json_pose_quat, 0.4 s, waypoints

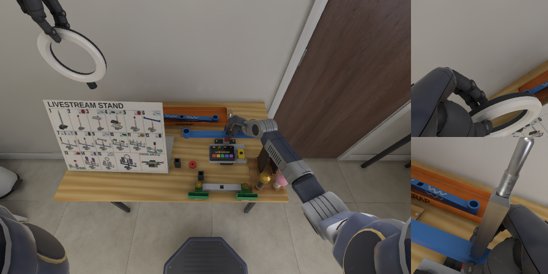R 603 -103 121, 1 41 -91, 100 -1 1, 23, tips 15 23 125, 24 61 125, 6 61 125, -10 43 56, -22 42 51. L 577 363 578, 0 0 -100, -100 -1 0, 16, tips 15 -30 125, 24 -61 126, 6 -61 125, -10 -43 56, -22 -42 51. Base. Head 0 55. Camera 105 1 804, 57 0 -82, 0 -100 0
{"right": {"position": [0.603, -0.103, 0.121], "rotation": [0.145, -0.694, -0.689, -0.152], "gripper": 0.023, "thumb": [0.015, 0.023, 0.125], "index": [0.024, 0.061, 0.125], "middle": [0.006, 0.061, 0.125], "ring": [-0.010, 0.043, 0.056], "little": [-0.022, 0.042, 0.051]}, "left": {"position": [0.577, 0.363, 0.578], "rotation": [0.000, -0.710, 0.704, 0.000], "gripper": 0.016, "thumb": [0.015, -0.030, 0.125], "index": [0.024, -0.061, 0.126], "middle": [0.006, -0.061, 0.125], "ring": [-0.010, -0.043, 0.056], "little": [-0.022, -0.042, 0.051]}, "base": [0.000, 0.000, 0.000], "head": [-0.001, 0.963]}

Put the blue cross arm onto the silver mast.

{"right": {"position": [0.603, -0.113, 0.151], "rotation": [0.145, -0.694, -0.688, -0.151], "gripper": 0.048, "thumb": [0.015, 0.010, 0.124], "index": [0.024, 0.078, 0.125], "middle": [0.006, 0.078, 0.125], "ring": [-0.010, 0.042, 0.058], "little": [-0.021, 0.042, 0.051]}, "left": {"position": [0.576, 0.363, 0.578], "rotation": [0.000, -0.707, 0.707, 0.000], "gripper": 0.002, "thumb": [0.019, -0.059, 0.114], "index": [0.021, -0.043, 0.119], "middle": [0.005, -0.052, 0.121], "little": [-0.021, -0.041, 0.052]}}
